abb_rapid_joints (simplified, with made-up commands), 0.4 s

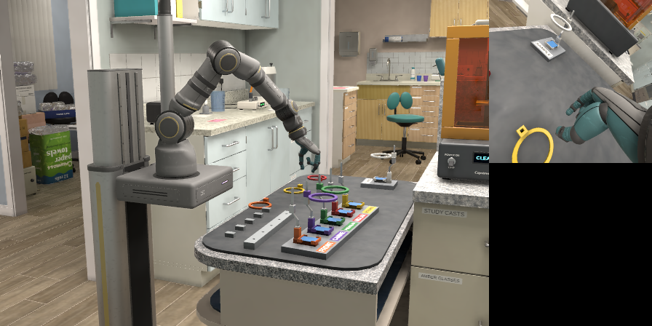R joints -11 31 40 109 -62 39 93, 404 307 95, -19 10 -98, 98 0 -19, 15, tips 13 20 104, 13 58 105, 5 37 62. Torso joints 547. Base. Camera 957 -1467 481, -40 90 -19, 91 41 -1
MoveAbsJ [-10.8,31.4,40.0,108.7,-61.7,38.7,92.6], v10, fine, tool0;
g_MoveTo 14.8;
Set_thumb [13.0,20.0,104.2];
Set_index [13.2,58.3,105.3];
Set_middle [4.8,36.7,62.4];
Set_torso [546.5];
Set_base [0.0,0.0,0.0];

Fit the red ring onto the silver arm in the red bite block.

MoveAbsJ [-24.0,46.5,38.3,93.7,-75.4,35.8,89.7], v300, fine, tool0;
Set_thumb [13.1,19.9,104.3];
Set_index [13.2,57.8,105.3];
Set_middle [4.7,36.8,62.5];
Set_base [0.1,-0.1,0.0];
